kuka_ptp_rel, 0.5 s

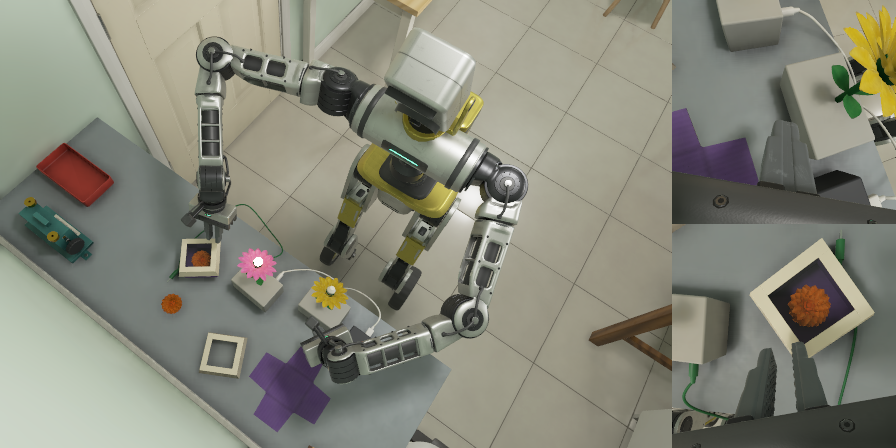R joints 100 75 -120 111 -103 51 28, 441 -337 120, 32 11 -94, 22 -97 -3, 16. L joints 67 19 -70 61 -80 85 -84, 494 31 123, -29 -49 -82, -86 51 0, 0. Torso joints 459. Base. Camera 712 135 1338, -37 -17 -91, -55 83 7

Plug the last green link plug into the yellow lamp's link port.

R: PTP_REL {A1 -6.99, A2 -14.78, A3 5.23, A4 -32.94, A5 20.18, A6 -2.57, A7 -21.40}
